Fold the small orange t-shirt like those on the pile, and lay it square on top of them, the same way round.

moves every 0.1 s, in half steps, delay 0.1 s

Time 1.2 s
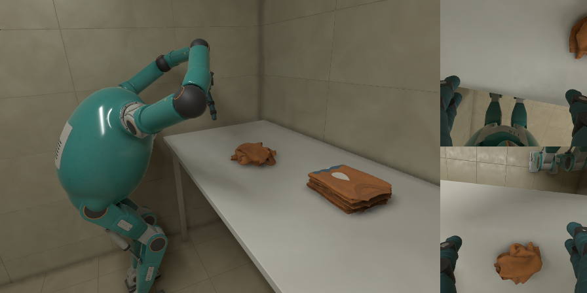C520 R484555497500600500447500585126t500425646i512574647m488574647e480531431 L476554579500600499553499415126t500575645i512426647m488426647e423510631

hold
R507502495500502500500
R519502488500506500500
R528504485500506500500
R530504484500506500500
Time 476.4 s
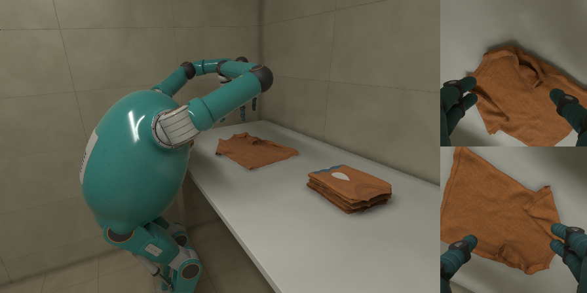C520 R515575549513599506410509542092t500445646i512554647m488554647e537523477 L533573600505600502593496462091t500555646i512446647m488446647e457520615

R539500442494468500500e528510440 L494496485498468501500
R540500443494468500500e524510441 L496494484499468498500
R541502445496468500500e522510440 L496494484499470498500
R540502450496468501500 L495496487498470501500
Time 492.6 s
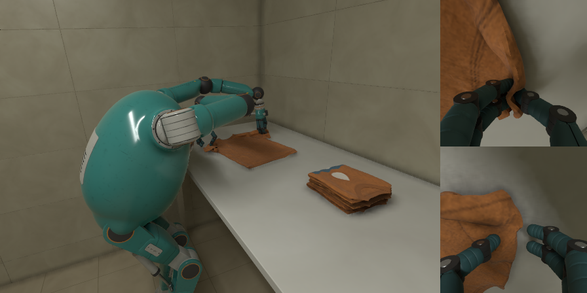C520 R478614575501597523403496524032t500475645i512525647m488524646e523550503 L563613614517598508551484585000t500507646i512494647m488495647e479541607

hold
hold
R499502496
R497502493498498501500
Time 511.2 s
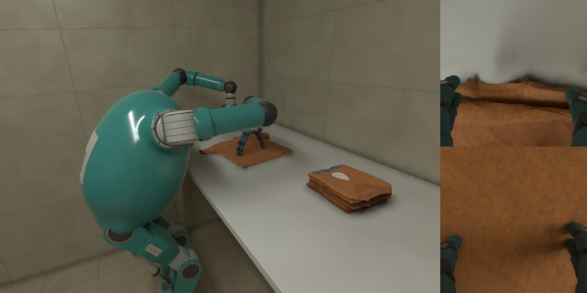C520 R537618555501600500414500449126t500425645i512574647m488574646e541554481 L515603606500600500585500553126t500575645i512426647m488426647e444529624

hold
R500502500t500501500
R500504500
R500506500
Ri500499500
Rt500501501
R500506500
Ri500499500m500499501
Rt500502501
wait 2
L504506494500502500500
L506510487500504500500
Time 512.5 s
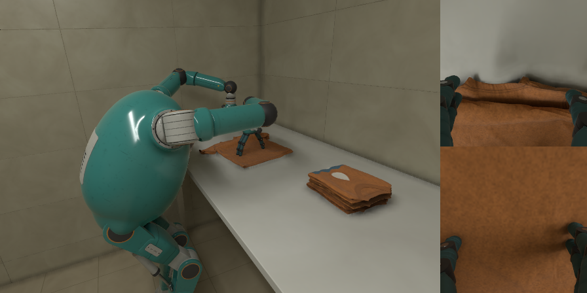C520 R537618555501600500414501449126t500425646i512574646m488574647e541555481 L515603606500600500585500553126t500575645i512426647m488426647e444529624

L507514484500504500500
Ri500498501 L507518484500506500500
L508522486500506500500
L508524486500506500500
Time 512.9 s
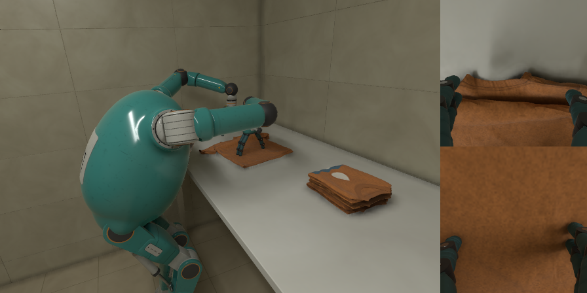C520 R537618555501600500414501449126t500425646i512574646m488574647e541555481 L516606603500600500586500550126t500575645i512426647m488426647e446530623

L505524491
Rm500498500 L502524495
L503522497
L501518497
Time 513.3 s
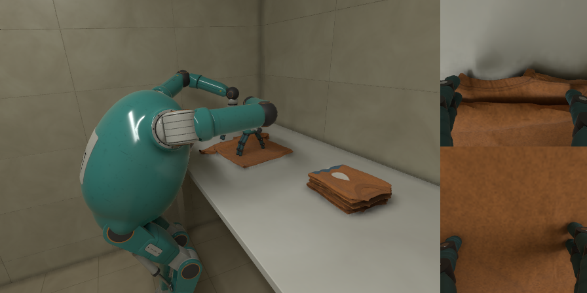C520 R537618555501600500414500449126t500425646i512574646m488574647e541555481 L517612601500600500588500548126t500575645i512426647m488426647e449532623

L500510500
hold
hold
Rt500502500 L501502502
Rm500498501 L501504502
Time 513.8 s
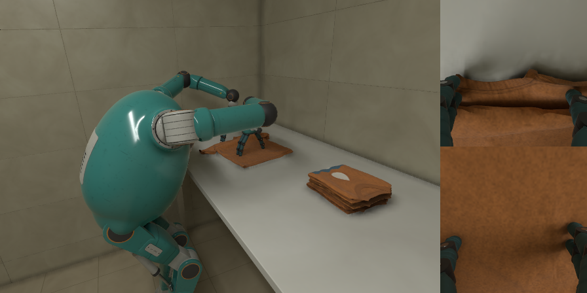C520 R537618555501600500414501449126t500425646i512574646m488574646e541555481 L517614600500600500588500548126t500575645i512426647m488426647e450533623

L500508500
L502510499
Ri500498501 L502510499
Rt500503501 L500508500
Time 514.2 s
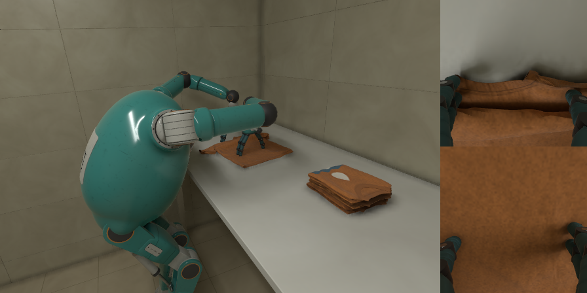C520 R537618555501600500414500449126t500425645i512574646m488574646e541555481 L517615600500600500588500548126t500575645i512426647m488426647e450534623

Rt500503502 L500510500
Rm500498502 L500510500
R500508500 L501510502
R500508500 L500500500
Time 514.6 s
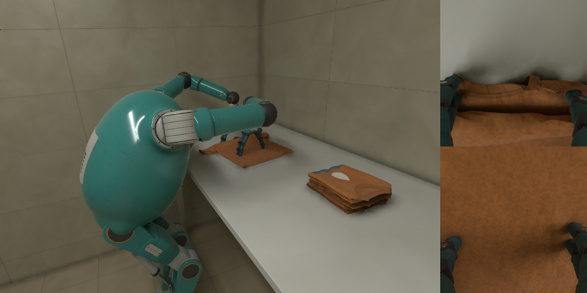C520 R537618555501600500414500449126t500425645i512574647m488574647e541555481 L518617600500600500588500548126t500575645i512426647m488426647e450534623

Li500501500
Rt500502501
Rm500498500
hold
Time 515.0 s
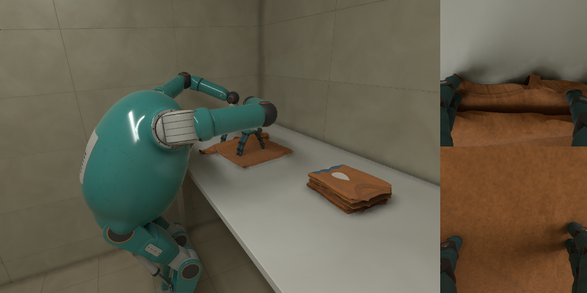C520 R537618555501600500414500450126t500425646i512574647m488574647e541555481 L518617600500600500588500548126t500576645i512426647m488426647e450534623

hold
R500508500 L501502502t500499501
R500506500i500499501 L500502504
L497502508
Rt500502500 L494504511t500499500
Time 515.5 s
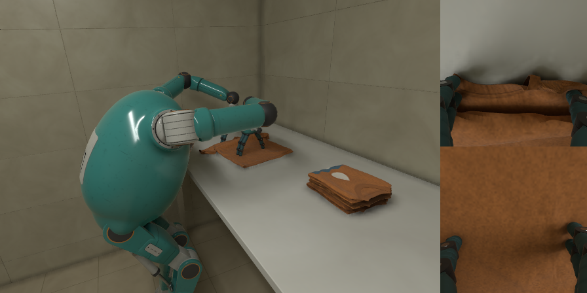C520 R537618555501600500414501449126t500425646i512574647m488574647e541555481 L517617601500600500588500548126t500576646i512426647m488426647e450534623

L492504512
L492502514
L494502513
Rt500501501 L494504513m500501500
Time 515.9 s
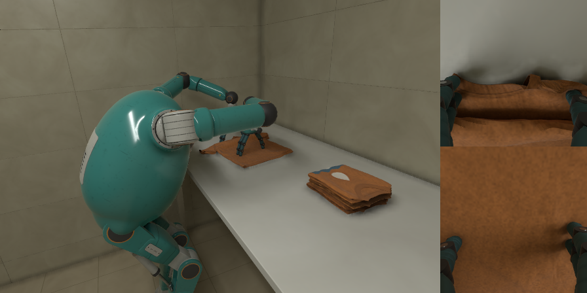C520 R537618555501600500414500449126t500425645i512574647m488574647e541555481 L516617603500600500588500548126t500575645i512426647m488426647e448534624

Ri500499500 L492502514
L491502514t500499501
L491504514
L493504516502502499500
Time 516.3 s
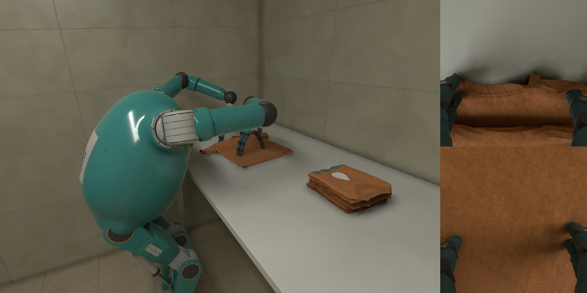C520 R537618555500600500414500449126t500425646i512574647m488574647e541555481 L514617606500600500588500548126t500575645i512426647m488426647e446535625

L491502516t500498500
Rm500499500 L491504516501500502500
L492504514
L492502514
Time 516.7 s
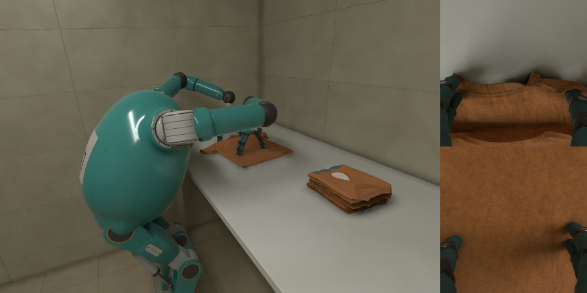C520 R537618555501600500414500449126t500425646i512574647m488574647e541555481 L513617609500600500588500548126t500574646i512426647m488426646e444535625

L492504514
L492504514
L492502514
Ri500500499 L494504513
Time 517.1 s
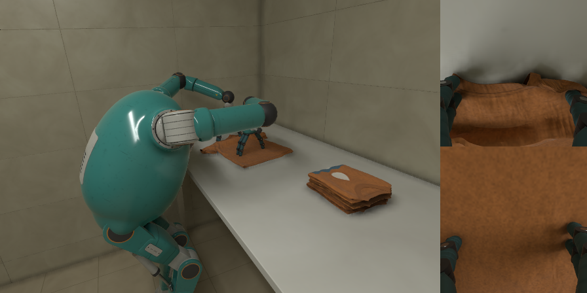C520 R537618555501600500414500449126t500425646i512574647m488574646e541555481 L511617611500600500588500548126t500575645i512426647m488426646e442535626

L494504511t500500501
Rm500499501
Li500501500
Ri500500501
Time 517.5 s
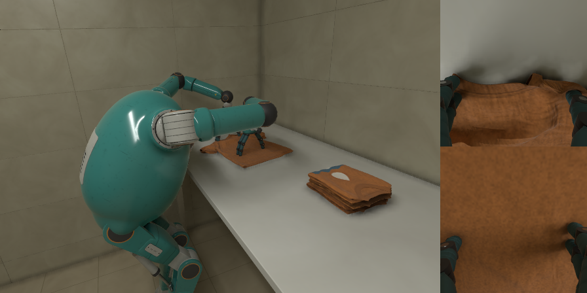C520 R537618555501600500414501449126t500425646i512574646m488574646e541555481 L510617613500600500588500548126t500576646i512426647m488426646e440535626

R500508500 L501502502500500500500
Rt500501500
R500506500 L500504504500502500500t500499500m500501501
L498504505500506500500
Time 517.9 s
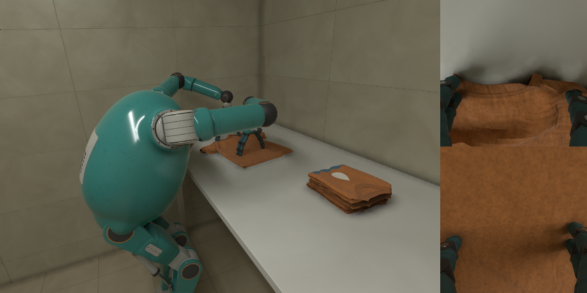C520 R537618555501600500414501449126t500425645i512574647m488574647e541555481 L510617613500600500588500547126t500575646i512426646m488426646e440535626

L497502508500508500500
L497502508500508500500t500499500
Ri500499500 L497504508500508500500
L498502507500508500500m500502500
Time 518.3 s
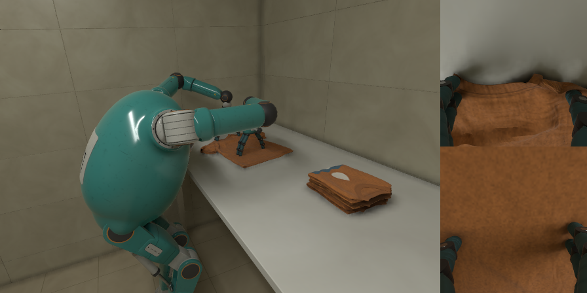C520 R537618555500600500414500449126t500425645i512574647m488574647e541555481 L509617615500600500591500542126t500575645i512426646m488425647e439535626

Rt500501501 L497502508500510500500
Rm500499500 L497504508500510500500
L496502506500510500500
Ri500499501 L496502506500508500500
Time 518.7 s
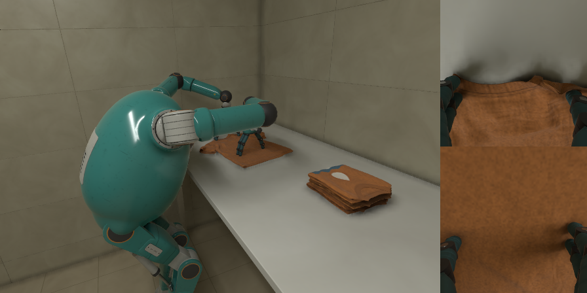C520 R537618555501600500414500449126t500425645i512574646m488574647e541555481 L508617616500600500593500536126t500575645i512426646m488427646e438535627

L498504505500508500500
L498504507500508500500
Li500500501
hold
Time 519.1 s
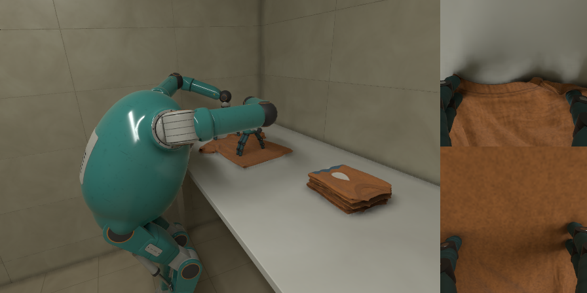C520 R537618555501600500414500449126t500425646i512574647m488574646e541555481 L508617617500600500595500530126t500575645i512426646m488427647e437535627

Lm500500501
hold
hold
R500498500i500499500 L498494501t500499501i500501500
R500486500 L498484501
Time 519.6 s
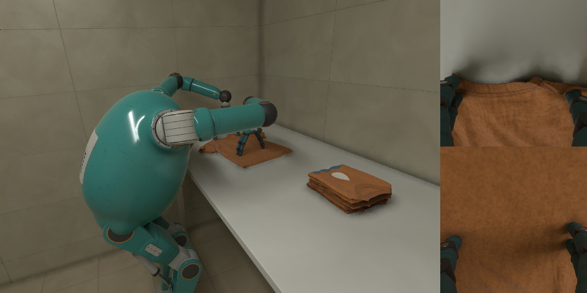C520 R537618555501600500414500449126t500425646i512574647m488574646e541555481 L508617617500600500595500530126t500575645i512425647m488426647e437535627

R501472497501500502500 L500472500m500499499
R501462497i500501500m500501500 L501466497t500500499
R499460498t500499500 L500462496t500501499
R499460496500498500500 L500460496
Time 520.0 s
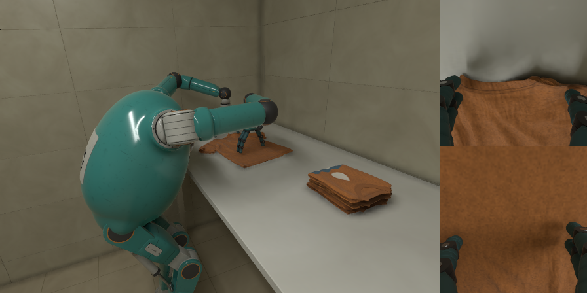C520 R537613555500600500414500450126t500426646i512573647m488574647e541552480 L507612617500600500595500530126t500574646i512427647m488426647e436534627

R500460489 L498460494t500501500
R500460483 L494458490501498502500
R501460474 L490456485501496502500
R500462466 L486454480500496500500
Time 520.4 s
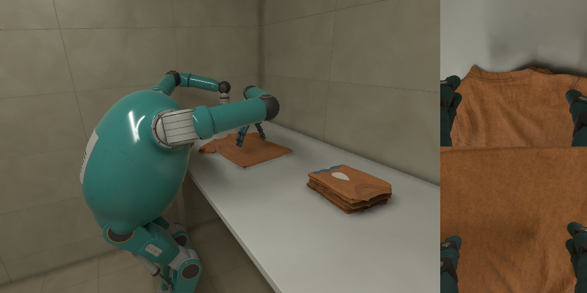C520 R537604553500600500414500449126t500424646i512574647m488575647e542548478 L507603616500600500595500531126t500575645i512426647m488426646e434531626

R499462460e514472460 L482456475500496500500
R499462453 L478456472500496500500
R497464449 L475460469498496501500
R497468449 L473462470498496501500
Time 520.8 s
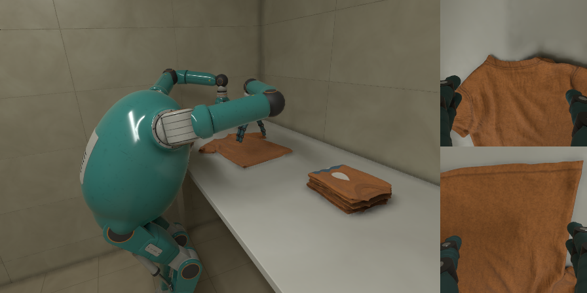C520 R536596544500600500414500449126t500424646i512574647m488575647e546542470 L503593611500600501594500534126t500575645i512426647m488426646e430529626

R497470449 L473466470500494500500
R496474452 L474470472500494500500
R495478455500500500500 L474474472
R496478457 L472476472499496503500
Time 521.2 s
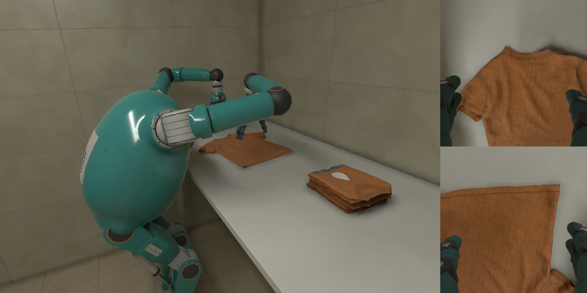C520 R536589533500600500414500449126t500424646i512574647m488575647e548539460 L497585604500600500593499537126t500575645i512426647m488426646e425527626

R496480457 L472478472499494503500
R495484459 L472482472500496500500
R495486461 L472484472500496500500
R494488464e501488465 L473486476
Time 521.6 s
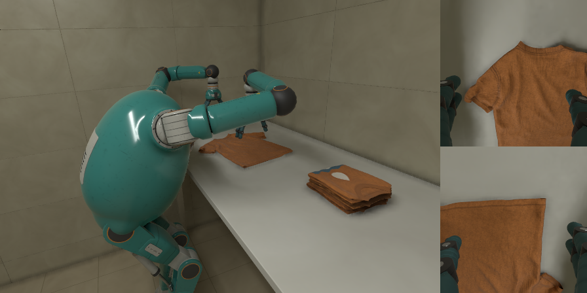C520 R535585524500600501414500449126t500424646i512574647m488575647e549538451 L491581598500600500592500540126t500575645i512426647m488426646e421526626

R495490465e500486468 L475490480498496501500e483492496
R495492470 L477492481e485490495
R496494480 L486494486500498500500e493498498
hold
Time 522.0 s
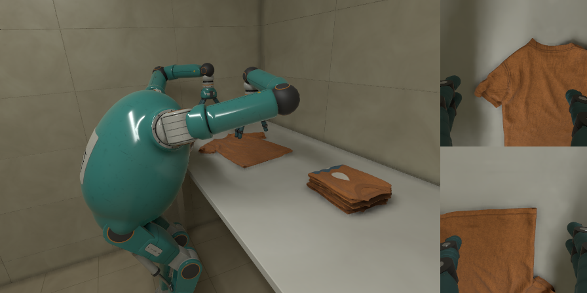C520 R533582516500600501414500449126t500424646i512574647m488575647e549535444 L485578593500600500590500543126t500575645i512426647m488426646e417525625

hold
hold
R491508499t500502500i500498500m500498500 L492504486499500503500t500498500i500501500m500502500
R481516497t500511500i500490500m500489500 L485508472498498505500t500490500i500510500m500510500
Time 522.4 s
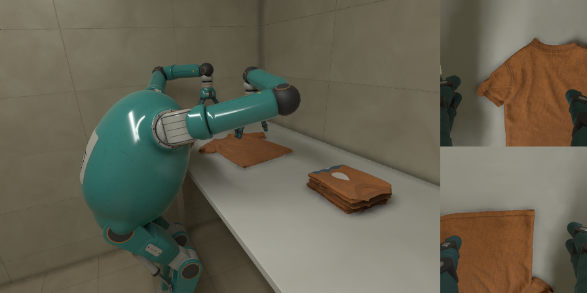C520 R533582515500600500414500449126t500424646i512574647m488575647e550535443 L484578593500600500590500543126t500575645i512426647m488426646e417525625

R476522494t500512499i500488499m500488500 L481514462496498506500t500488500i500511500m500512500
R474526495498498501500t500510499i500490499m500489500 L479518459495498509500t500489500i500510499m500511500
R472530494t500507499i500490499m500489499 L477524457495496509500t500492500i500509499m500511500
R472534494t500506500i500489500m500489500 L478528455495496509500t500494500i500510500m500511500
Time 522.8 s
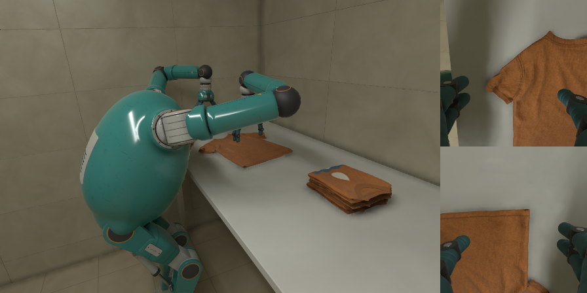C520 R528586514499600500414499448108t500437646i512562647m488562647e550537443 L480581585495600498590506544109t500564646i512438647m488438647e419525625

R475536497t500506500i500488500m500489500 L479532457494496511500t500495500i500511500m500511500
R478538500t500507500i500488500m500488500 L481534458494496511500t500494500i500512500m500511500
R483540500t500507500i500488500m500488500 L485538463493496509500t500493500i500511500m500512500
R485542500t500508500i500488500m500488500 L488540468493496509500t500492500i500511500m500512500
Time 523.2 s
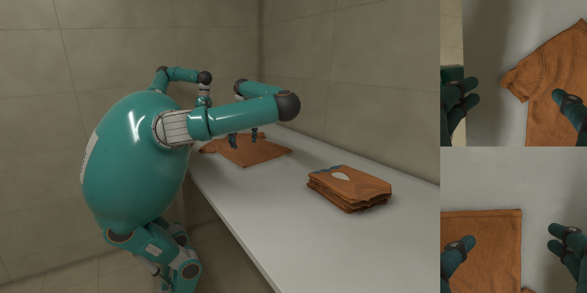C520 R523594513499600499415499448088t500444646i512549647m488549647e550541444 L476587576488599493587514547089t500556646i512450647m488451647e423525625

R487542501501500497500t500508500i500488500m500488500 L490542474497494508500t500492500i500512500m500512500
R490542502502500495500t500509500i500488500m500488500 L492544475t500492500i500512500m500510500
R493538503t500509500i500495500m500495500e501514504 L494546479498498501500t500491500i500505500m500505500e523504499
R494536500501500497500t500509500i500495500m500495500e501510502 L495546483498496501500t500491500i500505500m500504500
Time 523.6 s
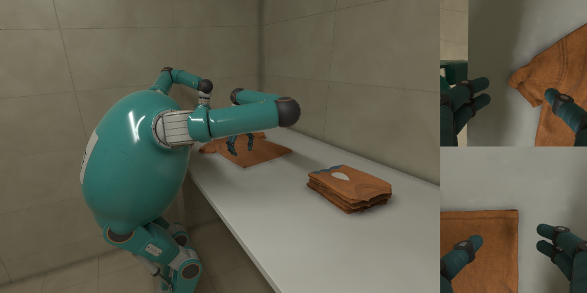C520 R520603514501600500415501448064t500454646i512535647m488535647e551546446 L473597569483598490585520549066t500547646i512464647m488464647e429527626

R494532502503500497500t500511500i500497500m500497500e501514502 L497542488t500491500
R496528501t500501500i500499500m500499500 L499536492501498502500t500498499i500504499m500504499
R498516501t500507499i500493499m500493499 L500520496t500490498i500509498m500509498
R500506500t500504500i500498500m500499500 Lt500498500i500501500m500501500
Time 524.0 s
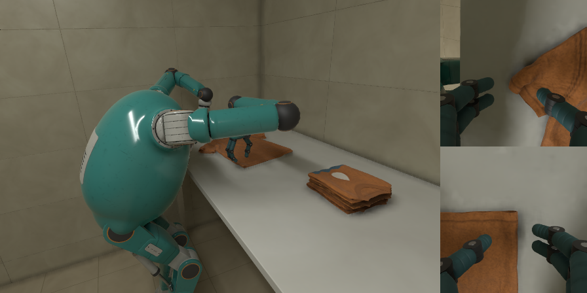C520 R519610514503600501415503448050t500464646i512531647m488531647e551549447 L472606566482598489584521551052t500537646i512468647m488468647e434528626

Rt500505500i500499500m500499500 Lt500490498i500505499m500505499
Rt500504500i500498500m500498500 Lt500500501i500496501m500496501
Rt500502500i500501500m500501500
R500504500 L500506500
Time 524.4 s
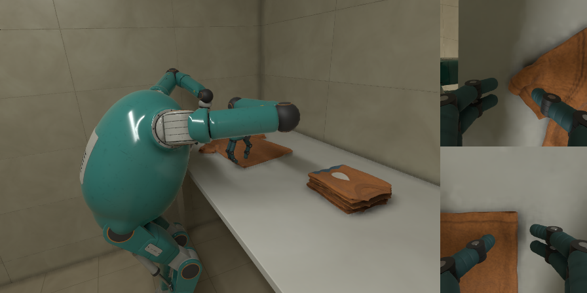C520 R519611514503600501415503448042t500468646i512528646m488528647e551550447 L472607566482598489584521551041t500530645i512473646m488473646e435529626

R500510500 L500512500t500501500
R499514498499500503500 L498518501
R499514498 L498520501i500499500m500499500
R497516499 L498522501
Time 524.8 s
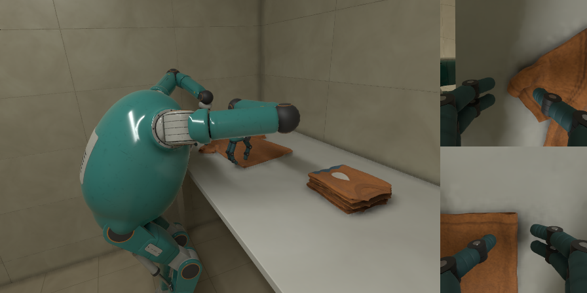C520 R519613514502600501415502448042t500469646i512529646m488529647e551551446 L472609566482598489584521551047t500533646i512469647m488469647e435530626

R497516499499498503500 L500520500499500498500
R499514496 L500518500
R499510498498500501500 L500516500
R500506500
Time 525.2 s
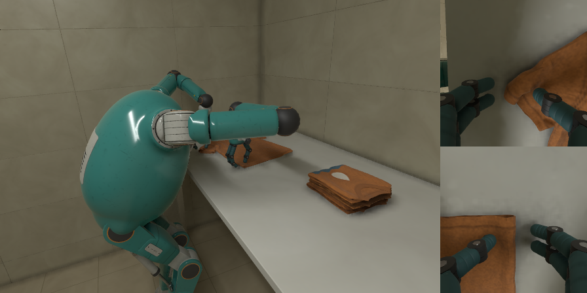C520 R518616513500600501415501447042t500469646i512529646m488529647e551553446 L472613566483598489584521551048t500533645i512468647m488468647e436532626

R500502500 L500502500
hold
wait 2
R500502500 L500502500
R500504500 L500504500
